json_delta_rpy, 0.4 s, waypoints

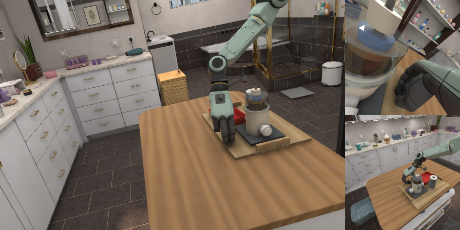R 533 411 815, 0 0 -100, 3 100 0, 32, tips 20 30 149, 31 81 150, 8 81 150, -14 52 67. Camera 532 1219 1271, 22 -90 -39, -97 -16 -18

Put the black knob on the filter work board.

{"arm": {"position": {"x": -0.1, "y": -0.1, "z": 0.0}, "grip": 0.32, "thumb": {"thumb_x": 0.2, "thumb_y": -3.6, "thumb_z": 0.2}, "index": {"index_x": -0.1, "index_y": 4.4, "index_z": 0.0}, "middle": {"middle_x": 0.0, "middle_y": 4.8, "middle_z": 0.0}, "ring": {"ring_x": 0.0, "ring_y": 0.1, "ring_z": 0.0}}}
